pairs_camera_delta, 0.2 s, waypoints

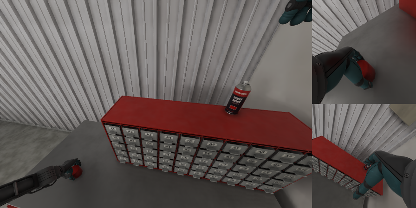R 199 -105 114, 0 82 57, 19 -56 80, 96, tips 15 -12 123, 21 106 124, 4 106 125, -13 107 122. L -530 447 697, 1 82 57, 19 56 -81, 74, tips 15 -4 124, 21 -91 125, 4 -94 125, -12 -92 122. Base. Camera 792, 0 -82 -57

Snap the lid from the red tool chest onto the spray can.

L: position x=-1 y=-1 z=+0 rotation rx=+0.1 ry=+0.0 rz=+0.0 grip=-4 thumb thumb_x=+0 thumb_y=-1 thumb_z=+0 index index_x=+0 index_y=+1 index_z=+0 middle middle_x=+0 middle_y=+1 middle_z=+0 ring ring_x=+0 ring_y=+1 ring_z=+0
